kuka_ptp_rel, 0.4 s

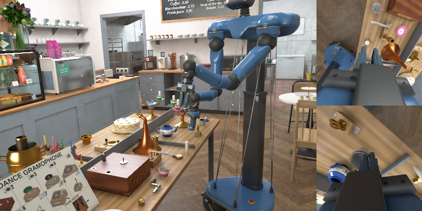R joints -16 -4 103 -6 -101 -152, 393 -151 113, -2 -11 -99, 23 97 -11, 7. L joints -10 45 75 0 -108 46, 694 109 366, 20 -3 -98, 57 -81 15, 18. Torso joints 785. Base. Camera 1620 1229 709, -54 -81 -23, -82 57 -5

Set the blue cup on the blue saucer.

R: PTP_REL {A1 10.52, A2 5.66, A3 0.20, A4 1.37, A5 -4.61, A6 17.84}
R: GRIP(6.1)
